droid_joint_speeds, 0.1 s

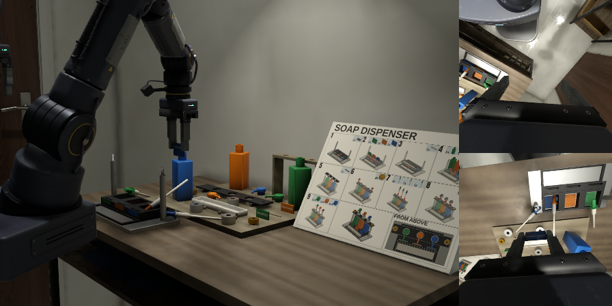R joints 5 19 4 103 -25 60 39, 435 -270 988, 0 0 -100, 48 88 0, 45. L joints -25 -8 -8 110 -20 84 20, 312 230 1123, 0 0 -100, 0 100 0, 110. Torso joints 519. Base. Camera -790 -903 1192, 92 37 -16, 37 -93 0

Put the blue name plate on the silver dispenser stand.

[-0.40, -0.04, 0.11, 0.47, -0.09, -0.22, 0.68, 0.63, 0.00, 0.00, 0.00, 0.00, 0.00, 0.00, 0.00, 0.00, 0.000, 0.000, 0.000, 0.00]
